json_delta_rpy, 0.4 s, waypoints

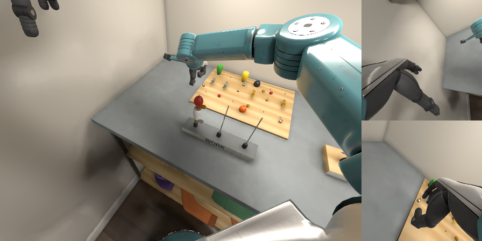R 666 -277 914, 4 -3 -100, 61 -79 5, 20, tips 17 23 106, 17 71 108, 6 44 74. L 501 92 1245, 3 14 -99, -100 6 -2, 96, tips 15 12 123, 21 -106 124, 4 -106 125. Base. Head -19 50. Camera 154 -25 1325, 60 -21 -77, -33 -95 0

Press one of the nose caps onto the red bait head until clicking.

{"right": {"position": {"x": 15.7, "y": -22.3, "z": -28.0}, "rotation": {"roll": -1.0, "pitch": 0.0, "yaw": 0.1}, "thumb": {"thumb_x": -0.1, "thumb_y": 0.0, "thumb_z": 0.0}, "index": {"index_x": -0.3, "index_y": 0.0, "index_z": -0.1}, "middle": {"middle_x": 0.0, "middle_y": 0.0, "middle_z": 0.1}}, "left": {"position": {"x": -0.5, "y": -0.1, "z": 0.3}}, "base": {"forward": -0.1, "left": 0.0, "turn_left": 0.0}, "head": {"pan": 0.2, "tilt": 0.0}}
